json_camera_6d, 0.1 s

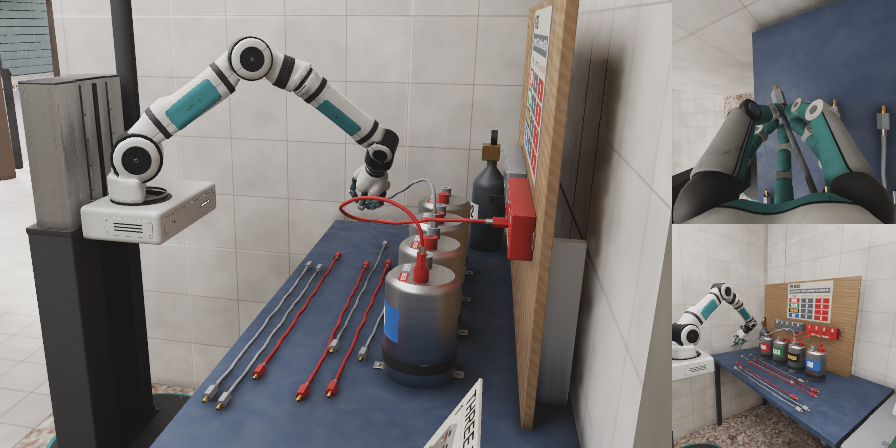R 85 -66 1891, -15 55 82, 17 83 -53, 14, tips 0 -15 147, 14 -5 146, 9 12 146, -9 12 146, -14 -4 147. Base. Camera 635, 0 -96 -29
{"arm": {"position": [0.085, -0.066, 1.891], "rotation": [0.973, -0.061, 0.223, 0.173, 0.831, -0.529], "gripper": 0.014, "thumb": [0.000, -0.015, 0.147], "index": [0.014, -0.005, 0.146], "middle": [0.009, 0.012, 0.146], "ring": [-0.009, 0.012, 0.146], "little": [-0.014, -0.004, 0.147]}, "base": [0.000, 0.000, 0.000]}

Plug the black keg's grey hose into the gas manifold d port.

{"arm": {"position": [0.084, -0.067, 1.896], "rotation": [0.973, -0.060, 0.223, 0.173, 0.831, -0.529], "gripper": 0.014, "thumb": [0.000, -0.016, 0.147], "index": [0.015, -0.005, 0.146], "middle": [0.008, 0.012, 0.146], "ring": [-0.009, 0.012, 0.146], "little": [-0.015, -0.005, 0.146]}, "base": [0.000, 0.000, 0.000]}
